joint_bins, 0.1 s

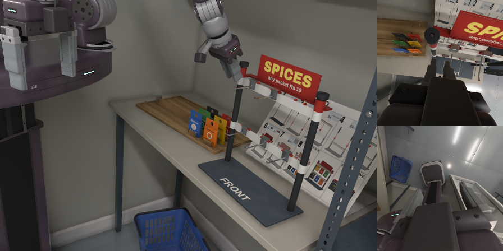R joints 0 0 -6 140 1 46 0, 299 -187 418, 0 1 -100, 0 -100 -1, 94. L joints 13 23 9 121 99 -26 -57, 442 373 338, 26 50 -83, 88 -48 -2, 22. Torso joints 860. Base. Camera 767 -573 601, -40 82 -41, 88 47 10

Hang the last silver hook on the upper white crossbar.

128 128 128 128 128 128 128 255 136 122 140 131 104 127 148 60 128 128 128 128
